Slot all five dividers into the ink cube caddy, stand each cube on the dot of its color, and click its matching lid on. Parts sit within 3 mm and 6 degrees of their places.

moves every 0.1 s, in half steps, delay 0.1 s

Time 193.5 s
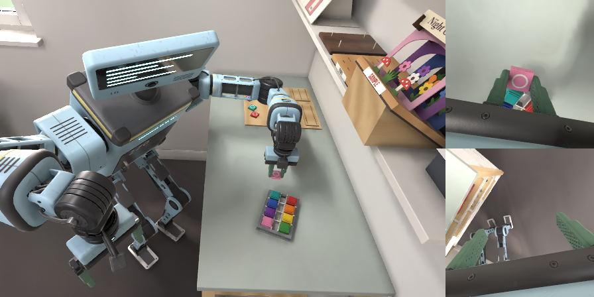C544 R449649315500600499437499422110e375600336 L558699418500600500600500494033e555654493

L471502393500522500500
L471504393500522500500
L473506398497522499500
L477508408497520499500
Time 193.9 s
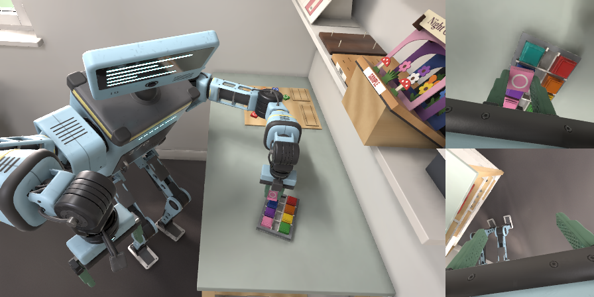C544 R449649315500600499437499422110e375600336 L552700394500600500597500476033e550654470

L483510427499516498500
L488510449499512498500
L493506473
hold
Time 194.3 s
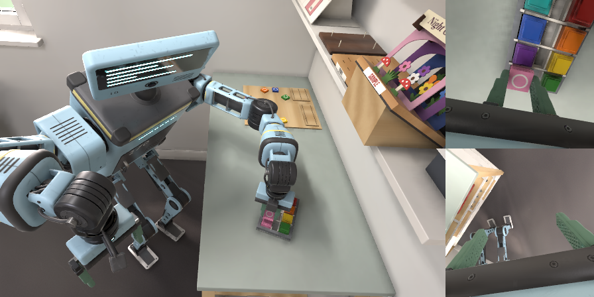C544 R449649315500600499437499422110e375600336 L548702377501600500593499464033e543653454

hold
hold
hold
L499510498
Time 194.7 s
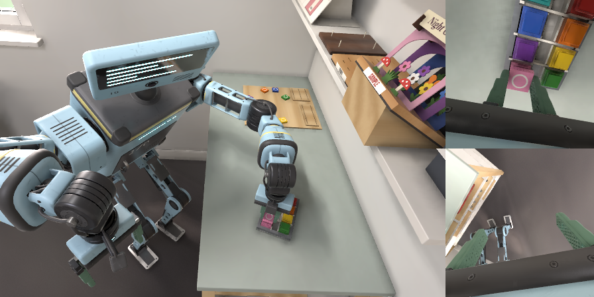C544 R449649316500600499437499422110e375600336 L548702376501600499593498464033e542653453

L499520498
L500524500
L500524500
L500524500
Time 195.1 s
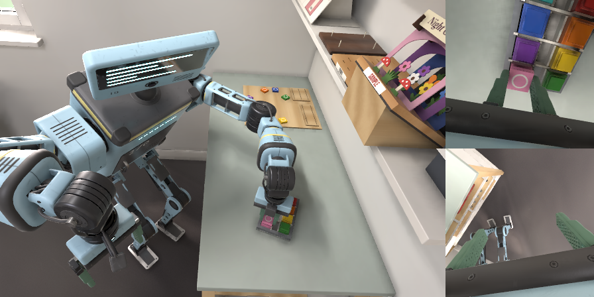C544 R449649315500600499437500422110e375600336 L548705376501600499593499464033e542655453

L500524500
L500524500501500502500
L500522500
L500512500
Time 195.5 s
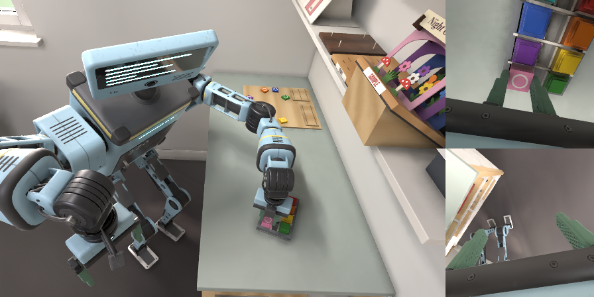C544 R449649316500600499437500422110e375600336 L548707376501600499593498464033e542656453

L500502500
L500500500
hold
hold
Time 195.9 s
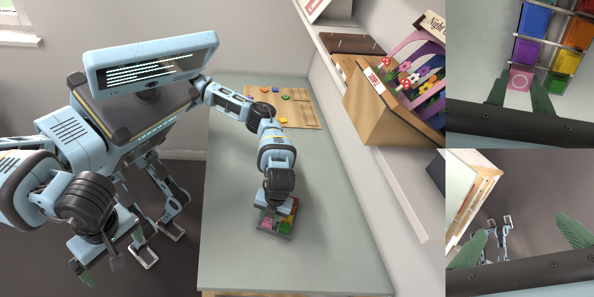C544 R449649315500600499437500422110e375600336 L548707376501600499593499464033e542656453

hold
hold
hold
L498500501
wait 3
L500500500500500500517
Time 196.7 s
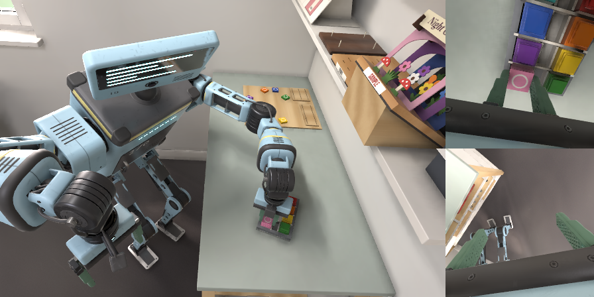C544 R449649315500600499437500422110e375600336 L547707376501600499593499464033e542656453

hold
hold
hold
L500492500
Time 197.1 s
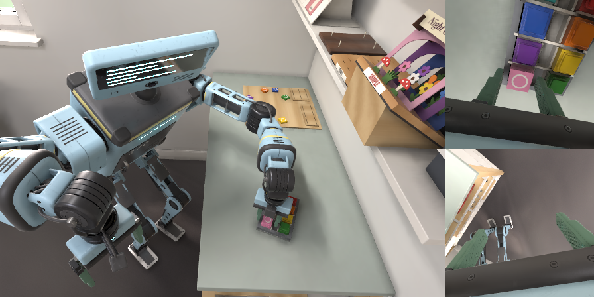C544 R449649315500600499437500422110e375600336 L547707376501600499593499464050e542656453

L500478500
L505470522500500500497
L512472562500498500500
L519478594500496500500
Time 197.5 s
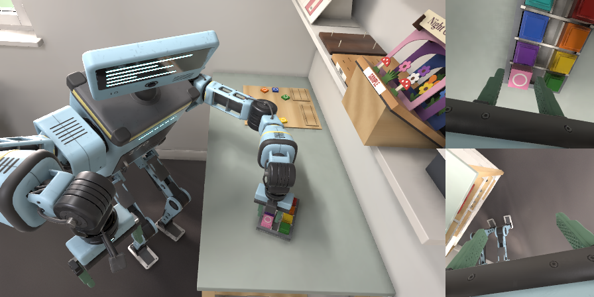C544 R449649315500600499437500422110e375600336 L548702380501600499593499464047e543654455

L522488606500496500500
L521494608501496502500
L521496608501496502500e529498607
L521498608500494500500
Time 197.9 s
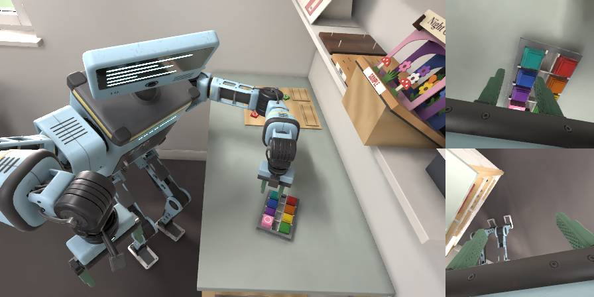C544 R449649315500600499437500422110e375600336 L552699403501600499594499467047e552654476

L519498609
L520498611503496501500
L521500608503496501500
L521502610501496502500
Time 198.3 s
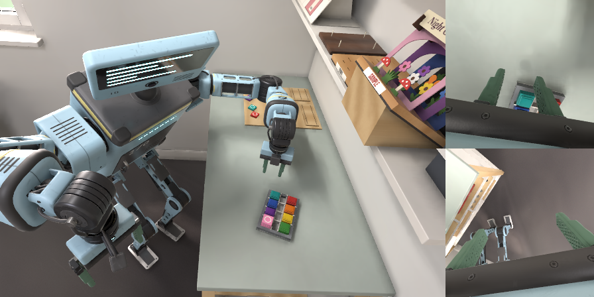C544 R449649315500600499437500422110e375600336 L556699427501600499595499470047e555654500

L521500608501494502500
L520500606
L520502606502496499500e469490597
L520502606500496500500e460488598
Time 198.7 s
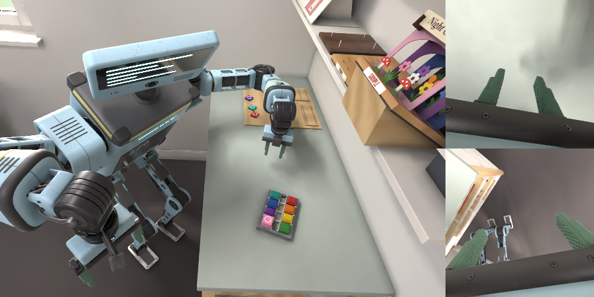C544 R449649315500600499437500422110e375600336 L560699450501600499596499473047e551654523

L519500609501494502500e454490594
L519502609
L521502608502496499500
L521504608500496500500
